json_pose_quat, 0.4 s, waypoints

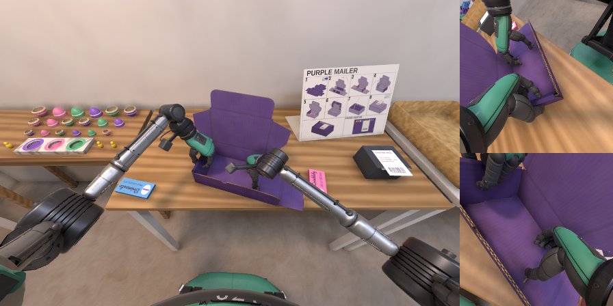R 467 -57 20, -7 -1 -100, 99 15 -7, 59, tips 15 9 124, 21 83 125, 4 84 125, -13 84 122, -28 87 109. L 497 133 53, 2 20 -98, 9 98 20, 5, tips 17 -32 124, 22 -59 124, 6 -45 65, -10 -43 58, -22 -41 52. Base. Head 3 43. Camera 120 5 549, 66 4 -75, 5 -100 0
{"right": {"position": [0.467, -0.057, 0.020], "rotation": [0.021, -0.650, -0.759, 0.027], "gripper": 0.059, "thumb": [0.015, 0.009, 0.124], "index": [0.021, 0.083, 0.125], "middle": [0.004, 0.084, 0.125], "ring": [-0.013, 0.084, 0.122], "little": [-0.028, 0.087, 0.109]}, "left": {"position": [0.497, 0.133, 0.053], "rotation": [0.005, 0.045, 0.994, 0.101], "gripper": 0.005, "thumb": [0.017, -0.032, 0.124], "index": [0.022, -0.059, 0.124], "middle": [0.006, -0.045, 0.065], "ring": [-0.010, -0.043, 0.058], "little": [-0.022, -0.041, 0.052]}, "base": [0.000, 0.000, 0.000], "head": [0.054, 0.758]}

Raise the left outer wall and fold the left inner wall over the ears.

{"right": {"position": [0.465, -0.059, 0.014], "rotation": [0.028, -0.650, -0.758, 0.035], "gripper": 0.060, "thumb": [0.015, 0.008, 0.124], "index": [0.021, 0.083, 0.126], "middle": [0.004, 0.086, 0.126], "ring": [-0.012, 0.085, 0.122], "little": [-0.028, 0.086, 0.109]}, "left": {"position": [0.499, 0.136, 0.052], "rotation": [0.001, 0.046, 0.999, -0.002], "gripper": 0.000, "thumb": [0.021, -0.065, 0.108], "index": [0.020, -0.035, 0.113], "ring": [-0.010, -0.043, 0.057], "little": [-0.021, -0.041, 0.051]}}
